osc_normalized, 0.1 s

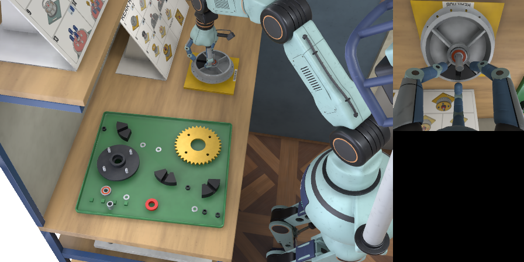R 461 -381 77, 1 3 -100, 49 87 3, 51, tips 0 -33 147, 29 17 147, -29 16 147. Base. Camera 290 795 1255, 9 -59 -81, -98 -17 1

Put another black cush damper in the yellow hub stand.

[0.003, 0.005, 0.056, 0.000, 0.000, 0.000, 0.28, 0.000, 0.000, 0.000, 0.000, 0.000, 0.000, 0.000, 0.000, 0.000, 0.000, 0.000, 0.000]
